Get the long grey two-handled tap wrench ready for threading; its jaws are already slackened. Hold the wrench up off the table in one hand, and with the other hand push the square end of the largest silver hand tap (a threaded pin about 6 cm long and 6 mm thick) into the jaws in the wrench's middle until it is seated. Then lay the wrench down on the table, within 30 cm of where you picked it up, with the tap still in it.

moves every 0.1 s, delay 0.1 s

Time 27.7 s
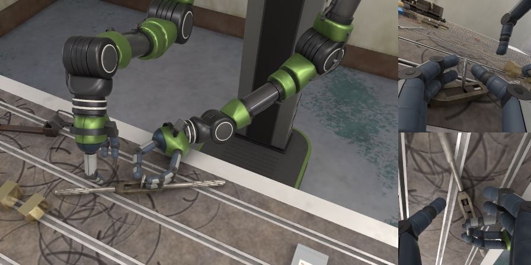C548 R452649362500600500512500599050t500466645i512533647m488533647e482621457 L472659362456499410413474543016t500518646i512484646m488484646e581639450

Lt500496500i500503500m500503500
Lt500495500i500504500m500504500
Lt500495500
Lt500495500i500504500m500504500
Lt500495500i500504500m500504500
Lt500495500i500504500m500504500
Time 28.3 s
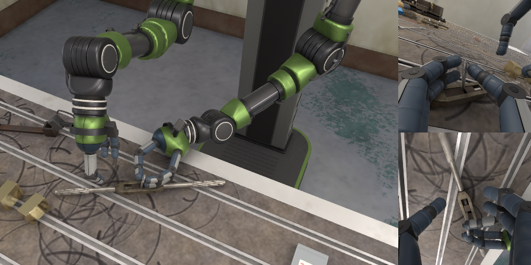C548 R451649362500600501512499599050t500466645i512533647m488533647e482621457 L472659362456499410413474543005t500511646i512489646m488489646e581639450

Lt500495500i500504500m500504500
Lt500500499i500499500m500502500
Lt500496498i500502499m500502499
Lt500493496i500505498m500504498
Lt500492497
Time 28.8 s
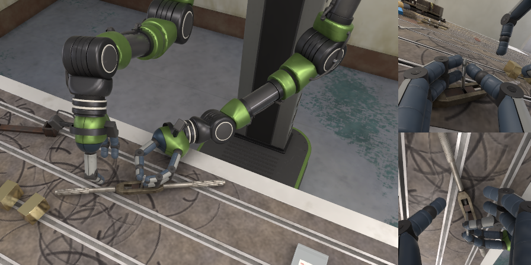C548 R451649362500600500512500599050t500466645i512533647m488533647e482621457 L472659362456499410413474543002t500509645i512489647m488490646e581639450

hold
Li500505498
Lm500504498
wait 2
L502496501
L504491501500501500500
L508484501499504499500
R502499501 L512479502499507498500
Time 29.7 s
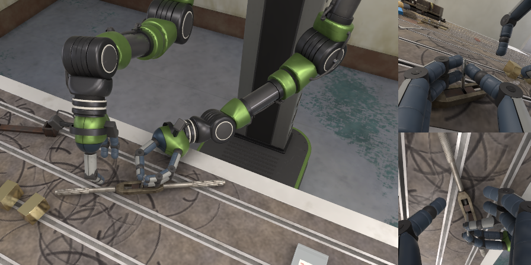C548 R451650362500600501512499599050t500466645i512533647m488533647e482621457 L472658362456499410414474543001t500508645i512489647m488490646e582639450

R508502500 L517478503498512496500
R515505499 L521479503497516494500
R523510498 L523481504496520492500
R529514497 L524483504496522490500
R531519497 L525485505496523489500
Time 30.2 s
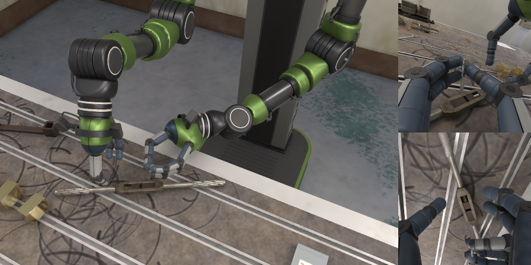C548 R456651362500600501512499599050t500466645i512533647m488533647e485622457 L478649363440498420422481559001t500508645i512489647m488490646e591641454

R529524497 L525486505496523489500
R521525499 L525485505496523489500
R512524500 L524484505496523490500
R505517501 L523485504496522491500
L521486504496521492500
